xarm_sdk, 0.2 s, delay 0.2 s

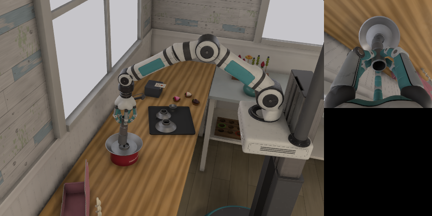R 737 -28 1031, 5 -3 -100, 31 95 -1, 29, tips 0 -20 146, 21 -7 146, 14 19 147, -13 19 146, -21 -6 146. Base. Camera 418 1352 2004, 8 -84 -53, -99 -12 5
arm.set_servo_cartesian([736.9, -28.5, 1031.3, -179.4, 3.5, 162.2])
arm.set_gripper_position(156)
arm.move_thumb(0.0, -20.5, 146.3)
arm.move_index(20.8, -6.5, 145.8)
arm.move_middle(14.2, 18.8, 147.0)
arm.move_ring(-13.4, 19.3, 146.0)
arm.move_little(-20.6, -6.3, 146.0)
base.move(0.0, 0.0, 0.0)

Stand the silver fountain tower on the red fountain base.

arm.set_servo_cartesian([740.7, -29.1, 1031.6, -180.2, 0.3, 161.3])
arm.set_gripper_position(76)
arm.move_thumb(0.0, -1.9, 136.1)
arm.move_index(-3.3, 1.2, 130.8)
arm.move_middle(-2.9, -4.3, 131.1)
arm.move_ring(4.0, 2.0, 132.0)
arm.move_little(2.3, 0.2, 132.1)
